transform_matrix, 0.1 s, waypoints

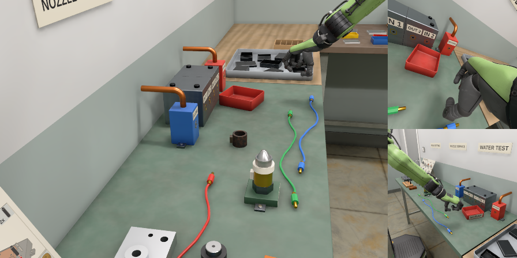R 342 -572 968, 12 0 -99, 86 -51 10, 22, tips 16 20 107, 17 71 108, 6 44 74, -10 40 66. Base. Camera 249 735 1417, 30 -84 -45, -95 -32 -5
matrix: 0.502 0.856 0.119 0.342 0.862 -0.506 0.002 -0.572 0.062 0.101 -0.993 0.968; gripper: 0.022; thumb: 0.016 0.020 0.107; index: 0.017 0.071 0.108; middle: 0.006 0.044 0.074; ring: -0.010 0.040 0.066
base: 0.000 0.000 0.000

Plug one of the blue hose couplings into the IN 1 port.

matrix: 0.636 0.757 0.149 0.338 0.768 -0.641 -0.019 -0.574 0.081 0.126 -0.989 0.961; gripper: 0.013; thumb: 0.017 0.028 0.107; index: 0.018 0.066 0.108
base: 0.000 0.000 -0.001
